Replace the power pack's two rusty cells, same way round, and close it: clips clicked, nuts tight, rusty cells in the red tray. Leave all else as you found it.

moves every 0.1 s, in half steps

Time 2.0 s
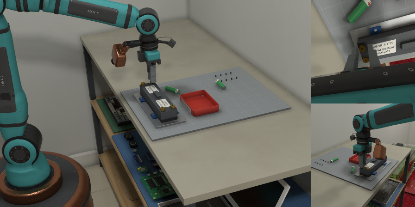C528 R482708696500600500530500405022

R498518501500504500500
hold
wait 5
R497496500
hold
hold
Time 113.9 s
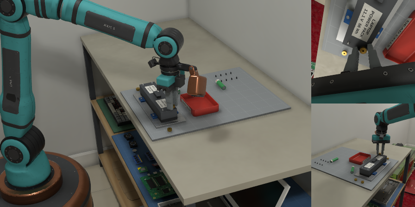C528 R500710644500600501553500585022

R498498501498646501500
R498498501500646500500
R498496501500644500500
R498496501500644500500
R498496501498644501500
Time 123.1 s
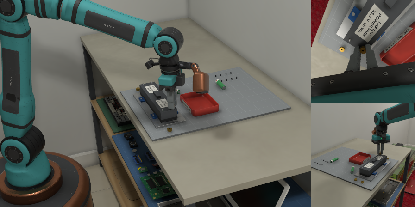C528 R500710644500600500536500593014

R497498502500356500500
R498498504501356502500
R498498504501354502500
R498498504501354502500
R497498502501354502500
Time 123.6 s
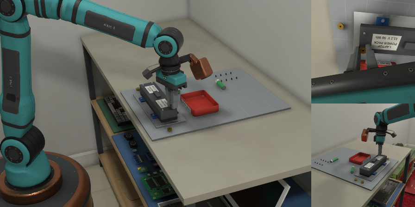C528 R500710644500600500432500574014

R497498502501354502500
R497498502501354502500
R497498502501354502500
R497498502501354502500
R498498504501354502500
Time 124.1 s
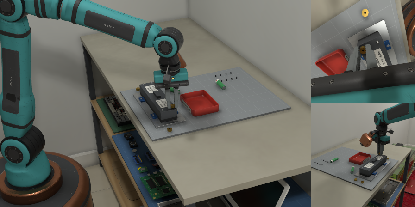C528 R500710644500600500402500481014

R498498504501354502500
R498498504501358502500
R497498502500392500500
R497498502500436500500
hold
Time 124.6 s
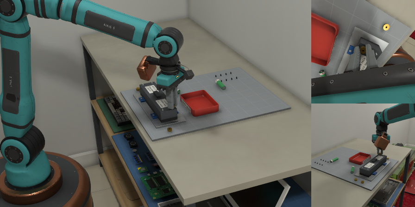C528 R500710644500600500450500414014

hold
hold
hold
R497498502500546500510
R497498502500590500508
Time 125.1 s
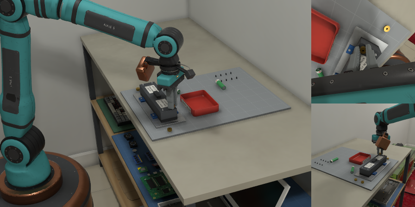C528 R500710644500600500450500414018

R497498502500628500500
R498498501500642500500
R498498501500646500500
R498498501500646500500
R498496501500646500500
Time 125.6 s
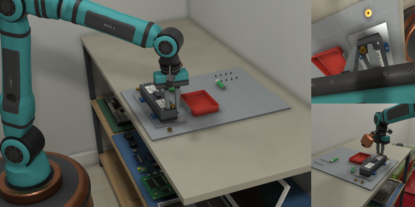C528 R500710644500600500401500490022

R498496501500646500500
R498496501499646498500
R498498501499646498500
R498498501499646498500
R498498501499646498500
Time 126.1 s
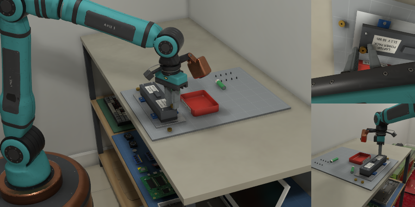C528 R500710644500600500439500579022

R498498501500646500500
R498496501500646500500
R498496501500646500500
R498496501499646498500
R497498502497646500500
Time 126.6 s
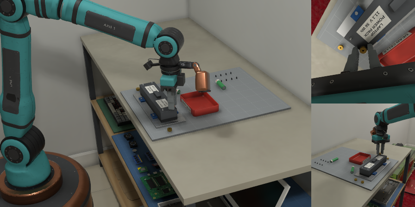C528 R500710644500600501536499593022

R497498502498646501500
R498498501498646501500
R498498501500618500478
R498496501500538500500
R498496501500450500500
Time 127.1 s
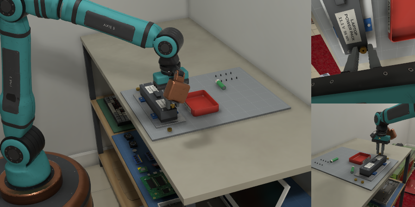C528 R500710644500600500594500535022

R498496501500388500500
R500498503500362500500
R498496501500356500500
R498496501500354500500
R498496501502354499500
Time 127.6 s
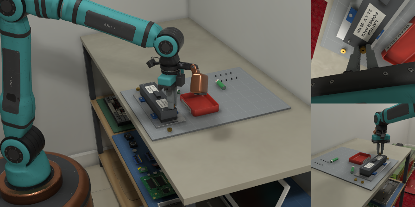C528 R500709644499600500535500594014

R498496501502354499500
R498496501502354499500
R498496501502354499500
R498496501502354499500
R498496501502354499500
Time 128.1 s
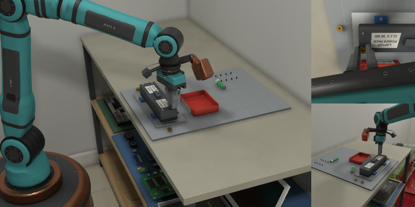C528 R500709644500600500439500579014

R497494502500354500500
R497494502500354500500
R497494502500354500500
R497494502501354502500
R497494502501354502500
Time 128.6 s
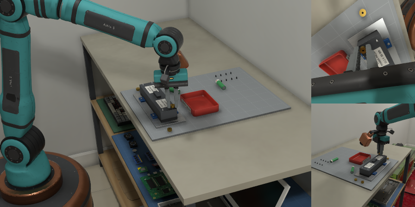C528 R500709644500600500401500489014

R497494502501354502500
R498496501500356500500
R498496501500376500500
R498496501500418500500
hold
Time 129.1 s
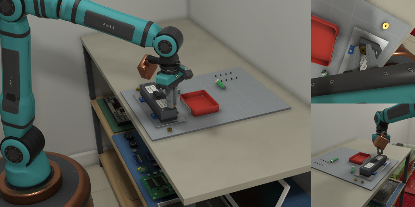C528 R500709644500600501448501415014

hold
hold
hold
R498488501
R499478498500502500500
